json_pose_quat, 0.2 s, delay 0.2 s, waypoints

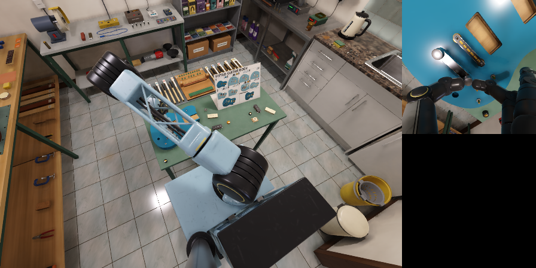R 666 115 77, -3 -2 -100, -75 -66 3, 14, tips 0 -21 158, 30 113 166, 0 16 160, -30 110 168. Camera -2 173 1118, 43 -23 -87, -47 -88 0
{"arm": {"position": [0.666, 0.115, 0.077], "rotation": [0.016, 0.910, -0.414, -0.006], "gripper": 0.014, "thumb": [0.000, -0.021, 0.158], "index": [0.030, 0.113, 0.166], "middle": [0.000, 0.016, 0.160], "ring": [-0.030, 0.110, 0.168]}}

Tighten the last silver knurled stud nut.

{"arm": {"rotation": [0.018, 0.982, -0.186, -0.003], "gripper": 0.017, "thumb": [0.000, -0.023, 0.158], "index": [0.030, 0.114, 0.166], "middle": [0.000, 0.017, 0.160]}}
